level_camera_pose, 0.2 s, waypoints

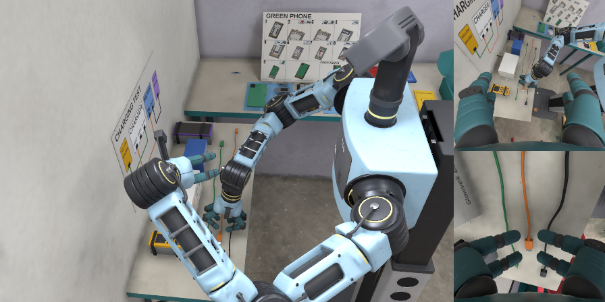R -65 1053 753, -24 96 -12, 97 22 -13, 21, tips 19 -19 109, 19 18 109, -19 18 109, -19 -18 109. L -125 650 618, 12 66 74, 98 -22 3, 112, tips 19 66 131, 19 -66 131, -19 -66 131, -19 66 131. Base. Camera 1077, -3 69 72, 100 5 0
R484763438476596488597522487021t500500500i500500500m500500500r500500500 L469663405512566574598478503112t500500500i500500500m500500500r500500500 B500500500

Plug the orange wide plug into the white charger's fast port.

R483767437491600496599508486021 L469663404
